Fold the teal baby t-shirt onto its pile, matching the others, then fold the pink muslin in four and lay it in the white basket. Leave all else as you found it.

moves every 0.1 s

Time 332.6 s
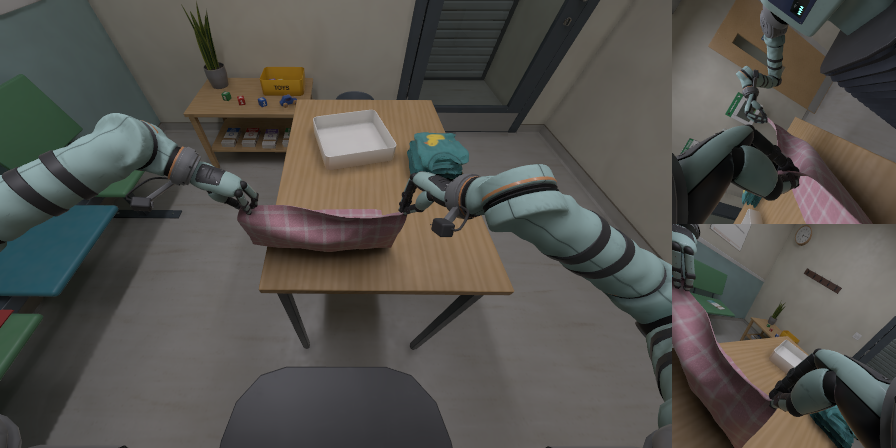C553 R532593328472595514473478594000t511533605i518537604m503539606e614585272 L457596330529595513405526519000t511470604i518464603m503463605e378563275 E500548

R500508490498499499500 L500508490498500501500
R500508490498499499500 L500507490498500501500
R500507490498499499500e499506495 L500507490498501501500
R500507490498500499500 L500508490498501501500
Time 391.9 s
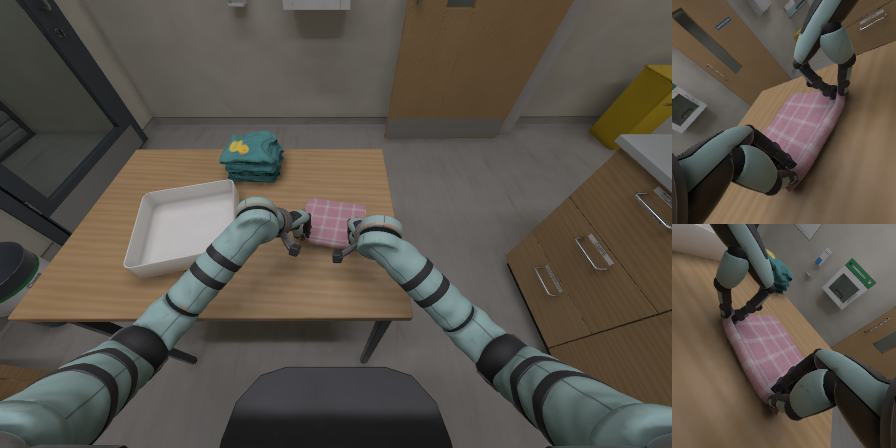C553 R511638339496600504484495599000t515532604i518545606m505544604e570618266 L479638344505600502452504412000t512466604i518456606m504452604e418614269 E500548

R501490501 L500490501
R501490501 L500490501
R501490501t503534480 L500490501
R500490501 L500490501
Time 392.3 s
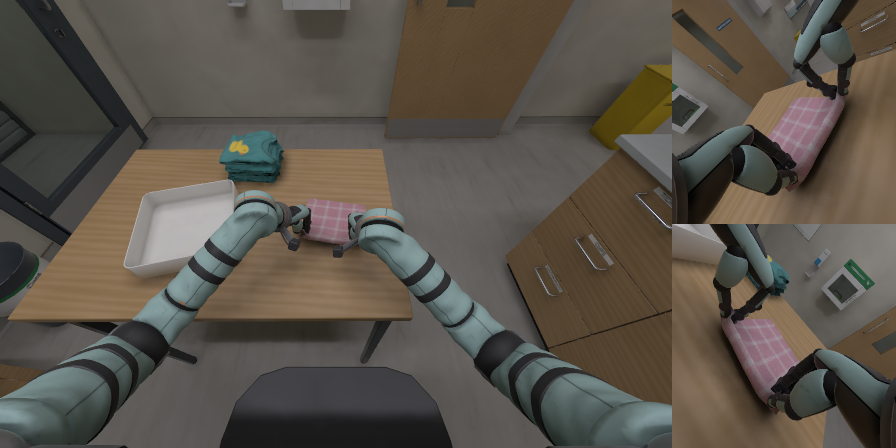C553 R511635339496600504484495599000t515532604i518546606m505544604e569617268 L479635345505600502452504412000t512466604i518456606m504452604e418613271 E500548

R500490501 L500490501
R501491501 L500491501
R501494500 L500494500
hold
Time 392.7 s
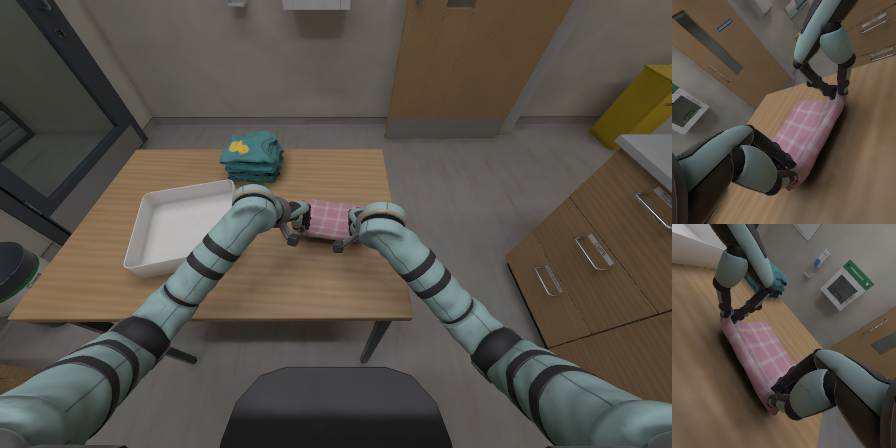C553 R511632340496600504484495599000t515532604i518546606m505544604e568617269 L479632346505600502452504412000t512466604i518456606m504452604e418612272 E500548

hold
hold
hold
hold
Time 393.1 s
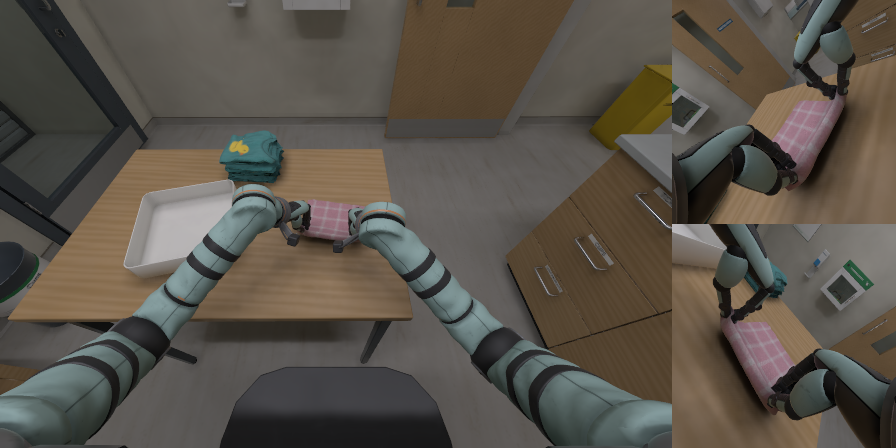C553 R511632340496600504484495599000t515532604i518546607m505544604e568617269 L479632346505600502452504412000t512466604i518456606m504452604e418612273 E500548

hold
hold
hold
hold
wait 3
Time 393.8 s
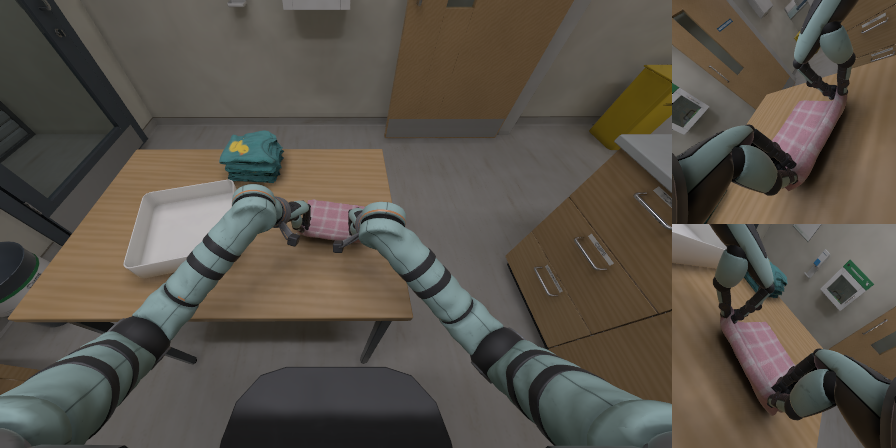C553 R511632340496600504484495599000t515532604i518546607m505544604e568617269 L479632346505600502452504412000t512466604i518456606m504452604e418612273 E500548

hold
hold
hold
R501494501501500500500 L501494501501500500500
R501489503 L501489503502500499500
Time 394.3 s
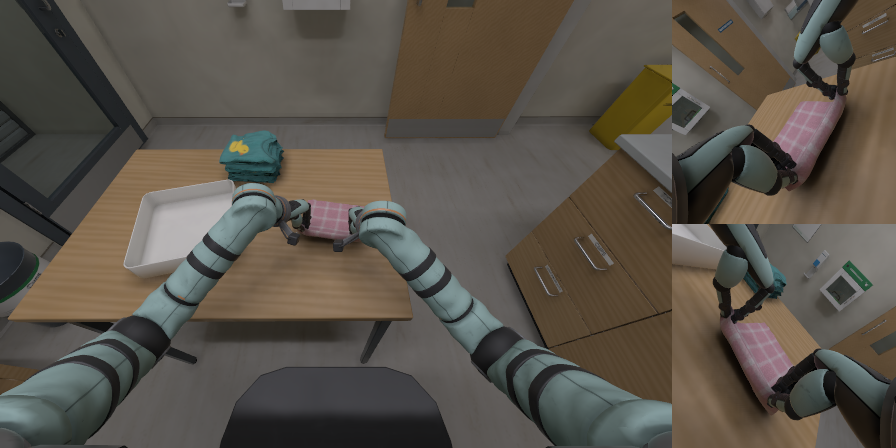C553 R511630341496600505484494599000t515532604i518546607m505544604e568617269 L479630346505600503452505412000t512466604i518456606m504452604e419612273 E500548

R501487504502500500500 L501487504
R501487504 L501487504501500499500
R502487504502500501500 L501487504502500499500
R502487504 L501487504
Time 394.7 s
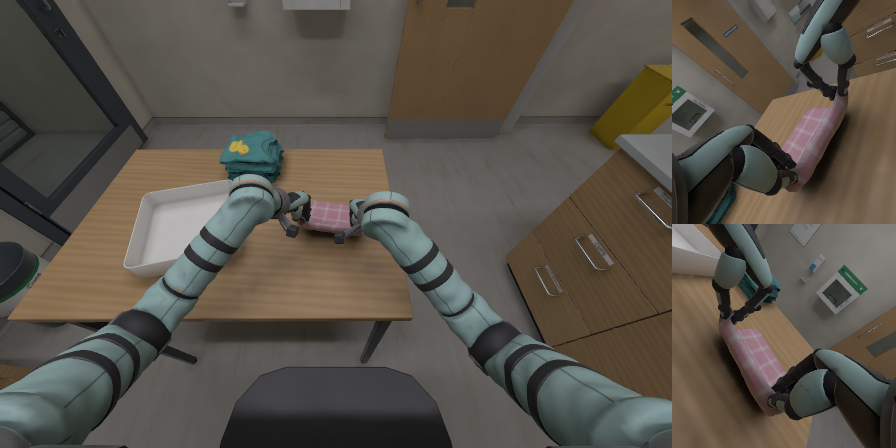C553 R512625343495600507484492598000t515532604i518546607m505544604e567616271 L480625348507600505452508413000t512466604i518456606m504452604e419610275 E500548

R501488504502500500500 L501487504502500500500
R501488504502500500500 L501487504502500499500
R502487504502500500500 L500487504502500499500
R501486503503500500500 L500486504502500499500
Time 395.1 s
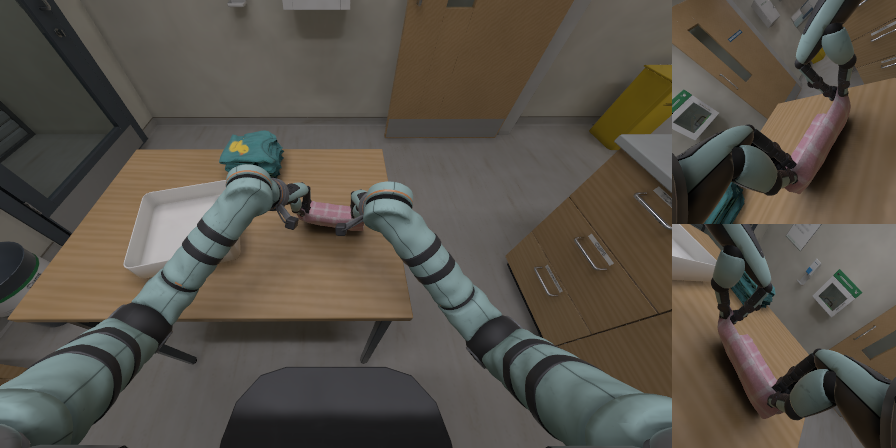C553 R512620345495599510484489598000t515532604i518546607m505544604e566614273 L480620351508599508452511413000t512466604i518456606m504452604e419609277 E500548

R501485503503500501500 L501485504503500499500
R502485504503500501500 L501485503503500498500
R502485504503500500500 L501485503502500498500
R501485503503501500500e502495508 L501485504502500499500
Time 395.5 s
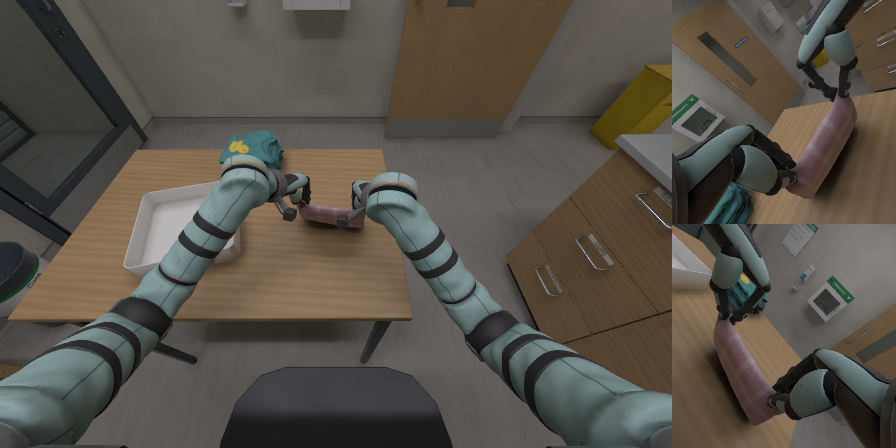C553 R512614347494599515485485598000t515532604i518546607m505544604e566613275 L480614353510599511453515413000t512466604i518456606m504452604e419607280 E500548

R501485503503501500500e502495508 L501486504503500499500
R501486504503500501500e500496506 L500487503503500499500
R501491502 L500491501
L500495500
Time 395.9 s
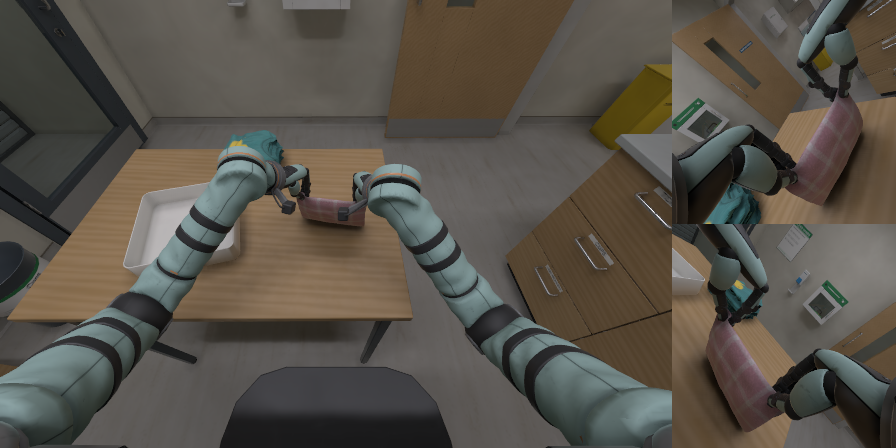C553 R513610349494598518485482597000t515532604i518546607m505544604e566611278 L480610354511598514453518414000t512466604i518456606m504452604e419606281 E500548

hold
hold
hold
hold
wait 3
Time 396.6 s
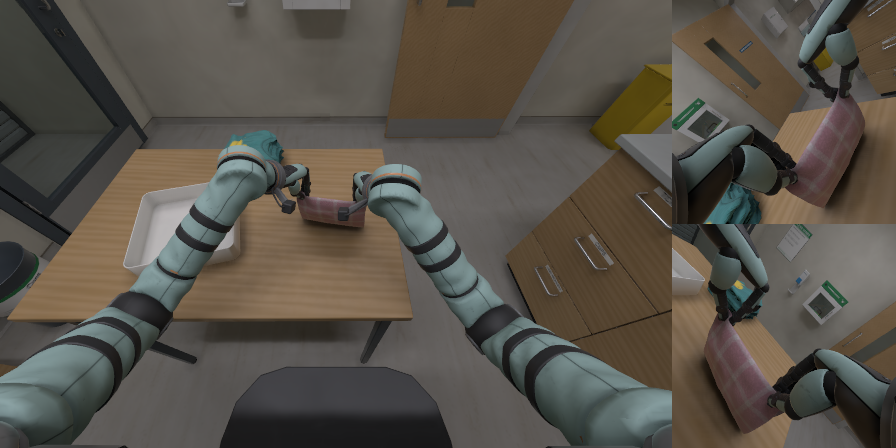C553 R513610349494598518485481597000t515533604i518546607m505544604e566611278 L480610354511598514453518414000t512466604i518456606m504452604e419606281 E500548

hold
hold
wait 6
R501494500501500500500 L500494500501500499500
R501490501502500500500 L501490501
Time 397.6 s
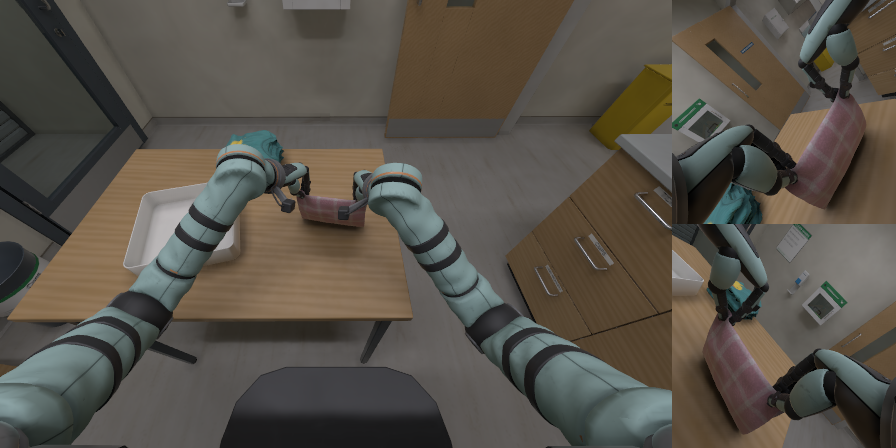C553 R513609349494598519485481597000t515533604i518546607m505545604e566611278 L480609355512598515453519414000t512466604i518456606m504452604e419606281 E500548

R501488502502500500500 L501489502502500499500
R501488502502500500500 L500489502502500499500
R501489501502500500500 L500488502502500499500
R501489501502500500500 L501488501
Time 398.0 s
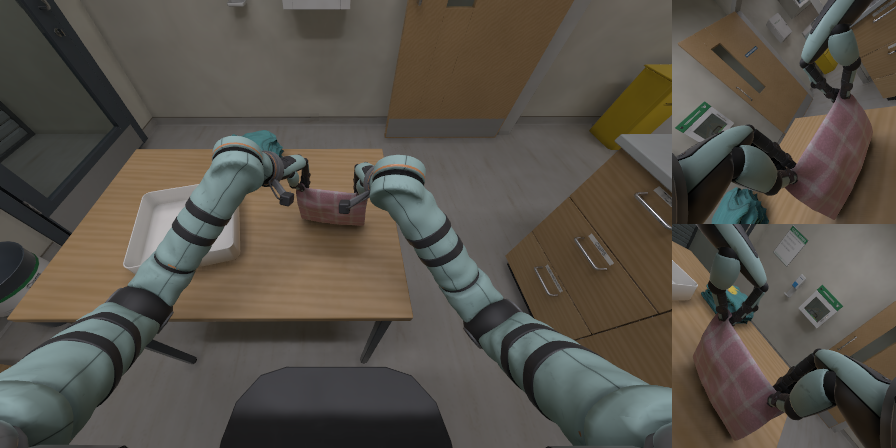C553 R513605350494598521485478596000t515533604i518546607m505545604e566610279 L481605356513598517453522414000t511466604i518456606m504452604e419604283 E500548

R501488502 L501489501502500499500
R501488502502500501500 L501489502
R501489502 L500488502502500499500
R501489502502500500500 L500488501502499499500
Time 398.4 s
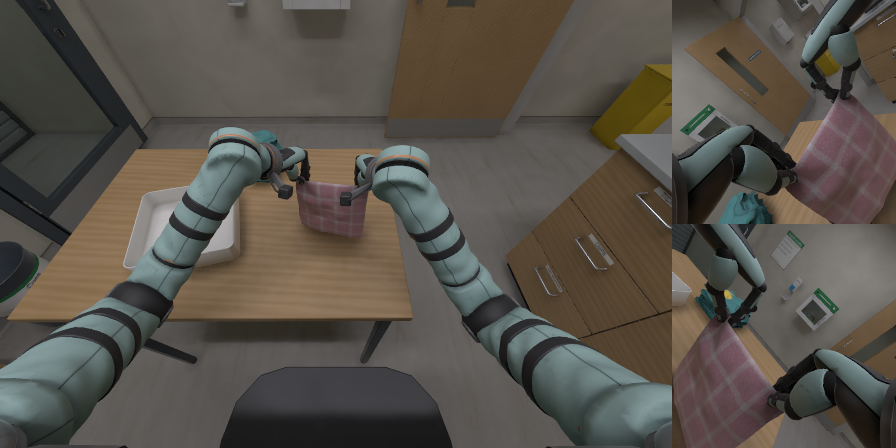C553 R513600352493597523485476596000t515533604i518546607m505545604e565609281 L481600357515597520454524415000t511466604i518456606m504452604e419603285 E500548

R501488500502497500500 L501488497502497499500
R502487498503495500500 L501488493502495499500
R502487498503494501500 L501488491502494499500
R502488498502493501500 L502487491502493500500
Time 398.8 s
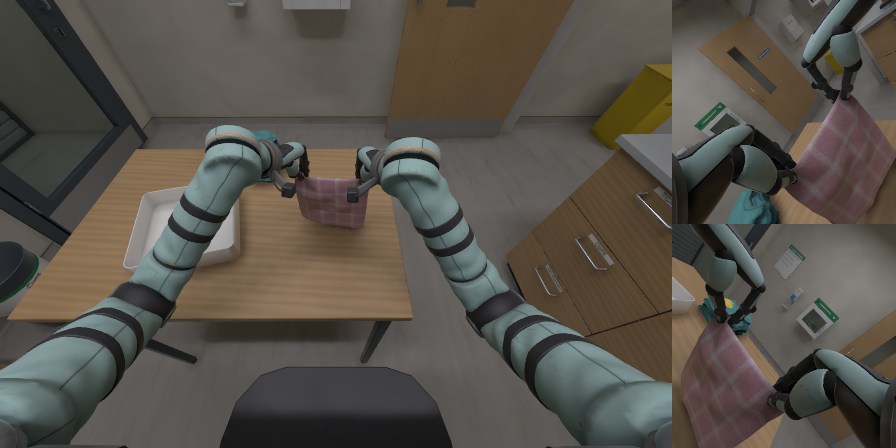C553 R514595352490596527478472593000t515533604i518546607m505545604e567607283 L481595355515596524461528412000t511465604i518456606m504452604e420603285 E500548

R502488499502493501500 L501487491502493500500
R502488499502494501500 L501488491502494499500m500510495
R501487498502494501500 L501488491502494499500
R502487498502494500500 L501488491502493499500
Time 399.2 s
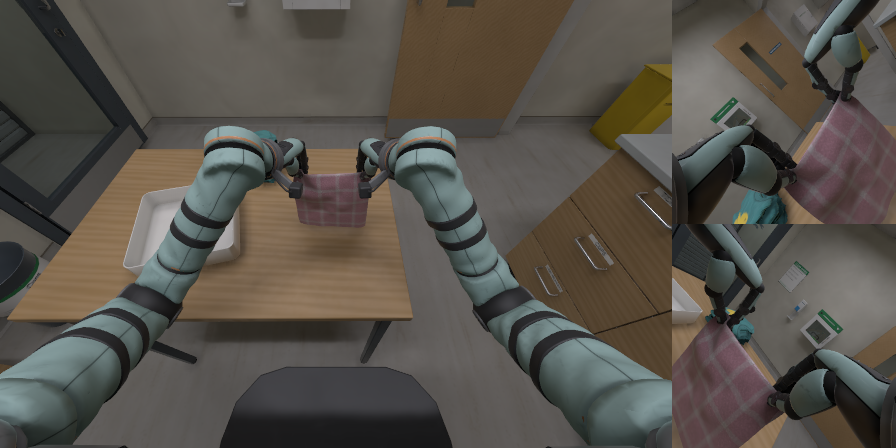C553 R514590352487595528470469590000t516533604i518546607m505545604e570606284 L481590352513595528470531410000t511465603i518456606m502453604e423604285 E500548

R502490499502494500500 L501490491502493500500t507468481
R501492499502494501500t502533481 L501492492501494500500
R501493499501494501500 L502493492501495500500
R501494499501494500500 L502494492501495500500
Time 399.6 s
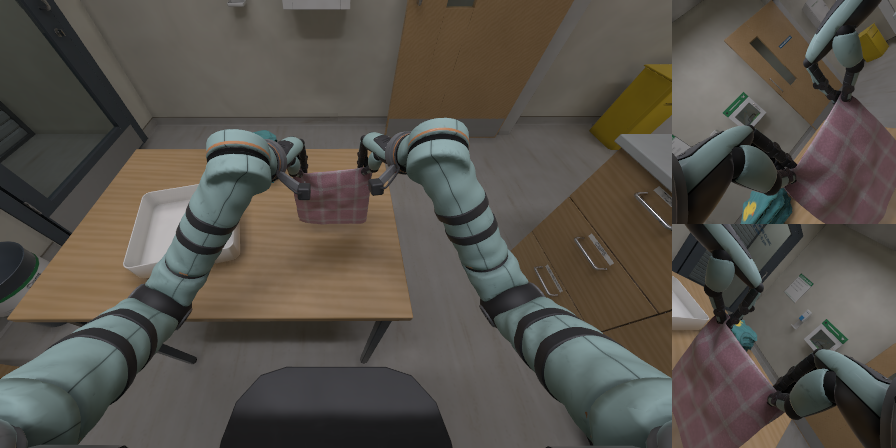C553 R514588352484594529463467587000t516533604i518546607m505544604e572604285 L482588349511594531478533408000t510465603i518456606m502453604e426605285 E500548

R500494499501494500500 L501494492501494500500
R500493498501495501500 L501493493501494500500
R501493498500495501500 L501493492501494500500
R501493499501494500500 L501493492501494500500
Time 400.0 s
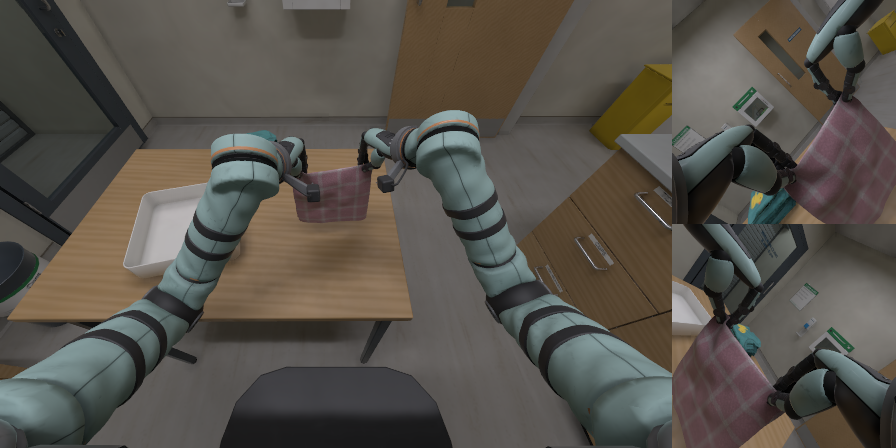C553 R514585352481594528455466582000t516533604i518546607m505544604e574603286 L482585346508594534487534407000t510465603i518456606m502453604e431606285 E500548

R501493499501494500500 L502493492501494500500e506499502
R500494498501495501500 L501494493501495500500e503497503
R500496498 L500496495e501498502
R500497499500499500500 L500497497500499500500
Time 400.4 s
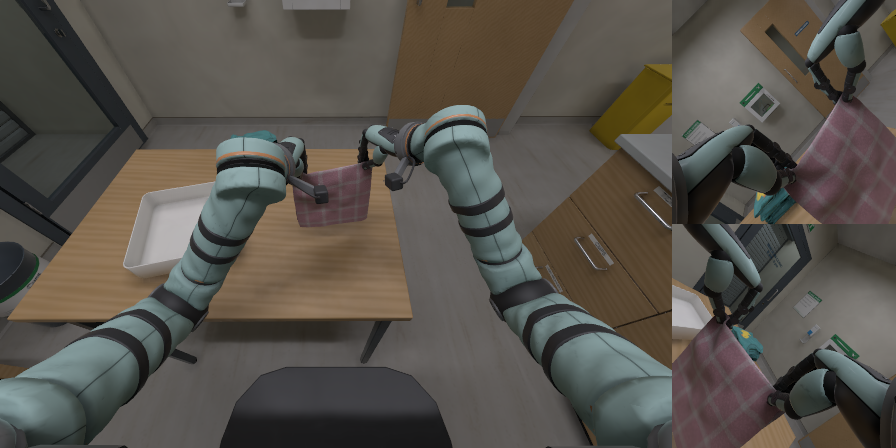C553 R514584352478593528451464579000t516533604i518547607m505544604e576602286 L483584344506593535493535407000t510465603i518456606m502453604e433606285 E500548

hold
hold
hold
hold
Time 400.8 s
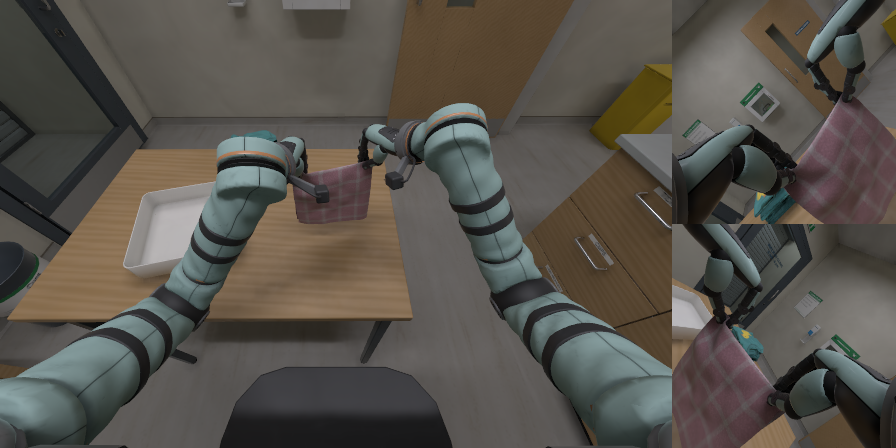C553 R514583352478593528450465579000t516533604i518546607m505544604e576601287 L483583344506594535493535407000t510465603i518456606m502453604e434606285 E500548

L499499499
hold
L500499498
L500499498
hold
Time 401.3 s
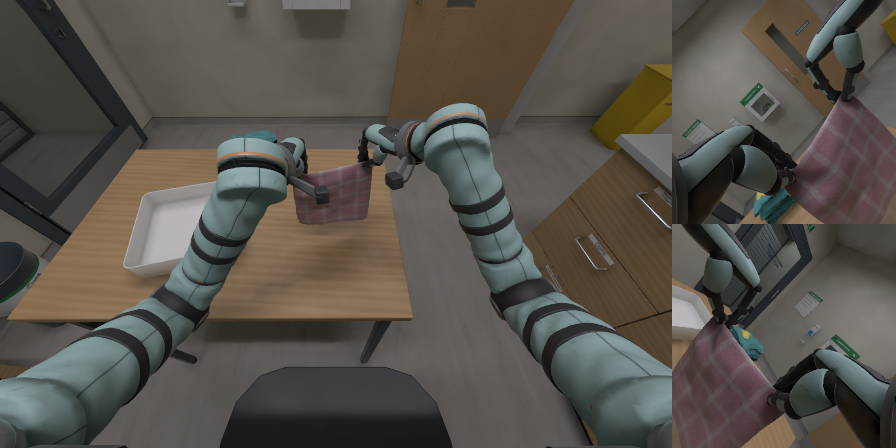C553 R514583352478593528450465579000t516533604i518546607m505544604e576601287 L483584344506594535493535407000t510465603i518456606m502453604e434606285 E500548

hold
hold
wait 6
B500503500
B500510500
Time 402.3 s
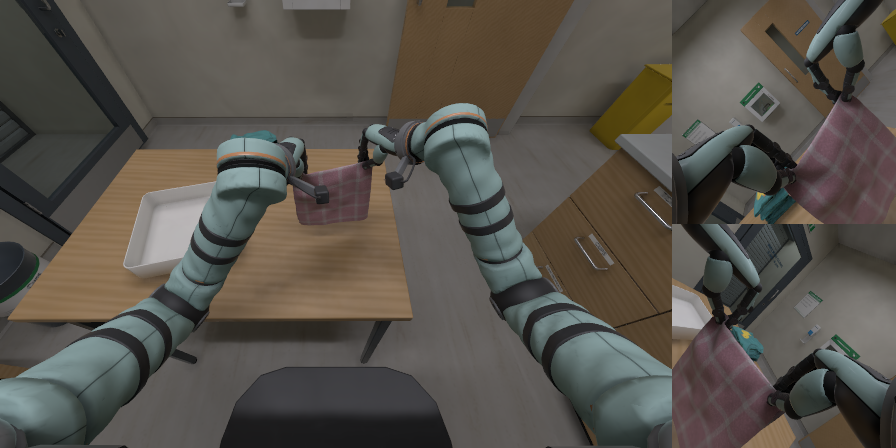C553 R514583352478593528450465579000t516533604i518547607m505544604e575601287 L483584344506594535493535407000t510465603i518456606m502453604e433606285 E500548

B500520500
B501531500
B501541500
B500549500
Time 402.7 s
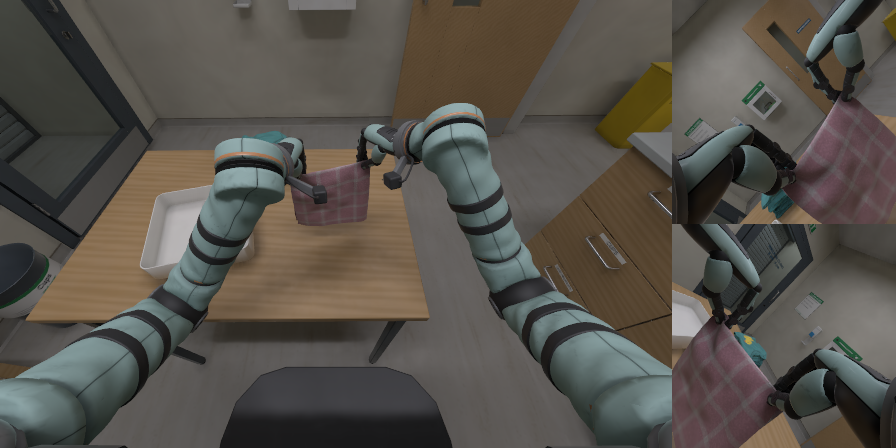C553 R513583352478593528450464579000t516533604i518547607m505544604e571601287 L482584344506594535493535407000t510465603i518456606m502453604e428606285 E500548

B500555499
B501560499
B501564500
B500567500
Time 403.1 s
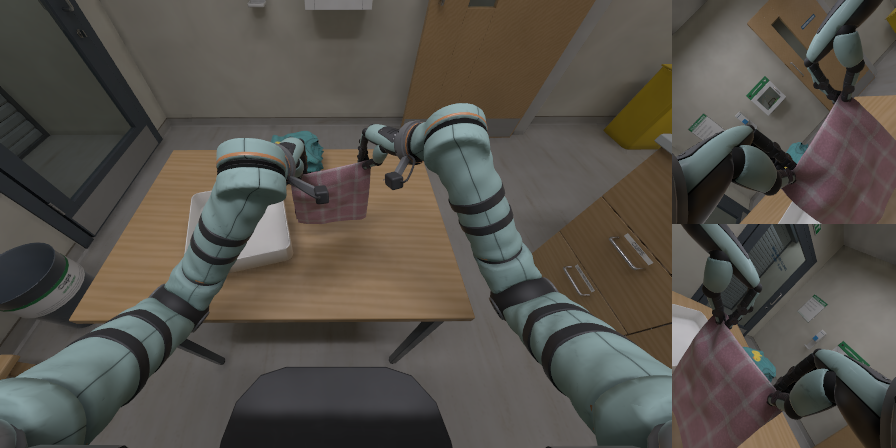C553 R514583352478593528450464579000t516533604i518547607m505544604e575601287 L483584344506594535493535407000t510465603i518456606m502453604e433606285 E500548

B500567500
B501566500
B501563499
B500559499
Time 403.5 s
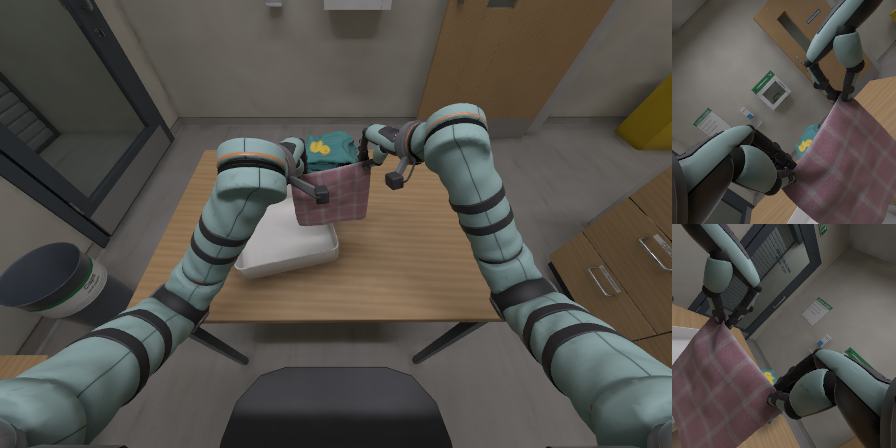C553 R515583352479594528450465579000t516533604i518547607m505544604e577601287 L483584344507593535493535407000t510465603i518456606m502453604e435606285 E500548

R503499499 B500553500
B500545500
B500537500
B500527500
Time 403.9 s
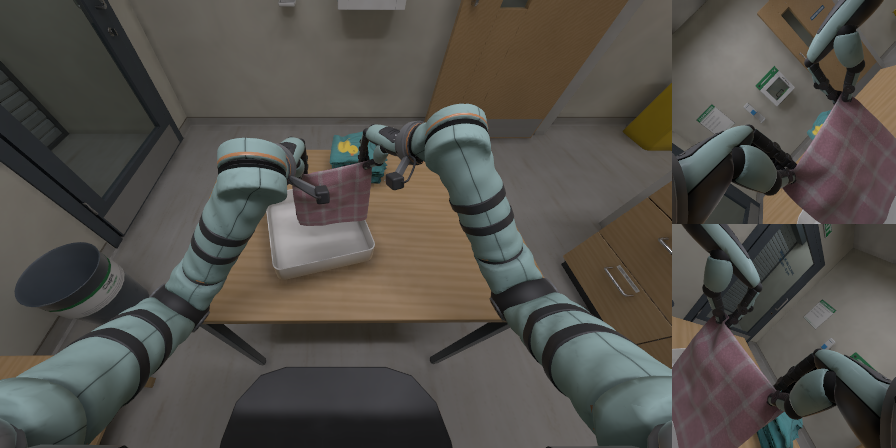C553 R515583352479594528450465579000t516533604i518547607m505544604e576601287 L483584344507593535493535407000t510465603i518456606m502453604e434606285 E500548

B500517500
hold
hold
hold
